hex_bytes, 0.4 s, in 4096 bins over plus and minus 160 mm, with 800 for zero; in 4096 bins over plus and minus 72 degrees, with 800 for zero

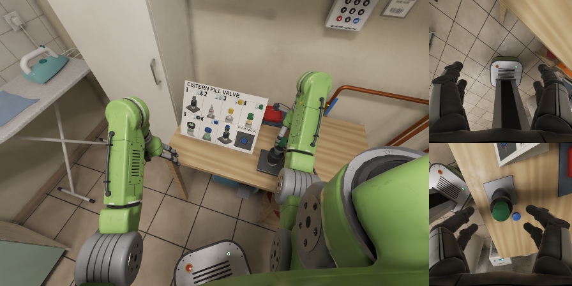R 293 597 443, 0 100 0, 54 0 84, 90, tips 19 -53 146, 18 53 147, -18 53 146, -18 -53 146. L -207 572 302, 0 100 0, 96 0 29, 126, tips 18 74 147, 18 -74 147, -18 -74 147, -18 74 147. Base. Camera 839, 0 82 57, 100 0 0

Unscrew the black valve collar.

8038059AC7FB8049AD7A980A8987FE80075C8098007498018008BC800800800800800800800000800800800800800800800800800800800800800800800
